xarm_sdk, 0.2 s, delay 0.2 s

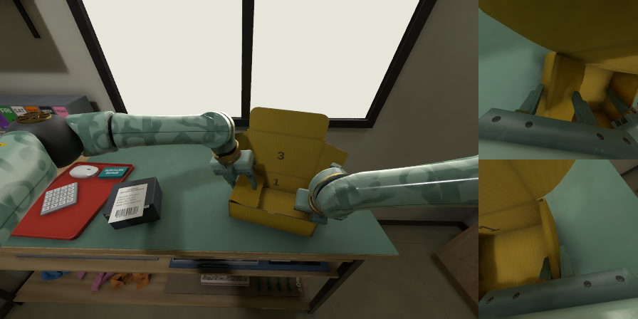R 576 -103 22, 48 -3 -88, -5 -100 0, 9. L 587 98 64, 15 -30 -94, -6 -96 29, 55. Base. Head 14 38. Camera 216 21 458, 76 19 -62, 24 -97 0
right.set_servo_cartesian([575.7, -102.8, 21.6, 179.7, -28.5, -2.5])
right.set_gripper_position(68)
left.set_servo_cartesian([587.3, 98.5, 64.4, 163.0, -9.5, -1.0])
left.set_gripper_position(427)
base.move(0.0, 0.0, 0.0)
head.move(14.0, 38.0)

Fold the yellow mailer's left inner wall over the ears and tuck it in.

right.set_servo_cartesian([577.0, -101.7, 16.9, 179.8, -29.7, -2.7])
right.set_gripper_position(0)
left.set_servo_cartesian([587.9, 101.1, 41.7, 175.8, -20.6, -1.5])
left.set_gripper_position(322)
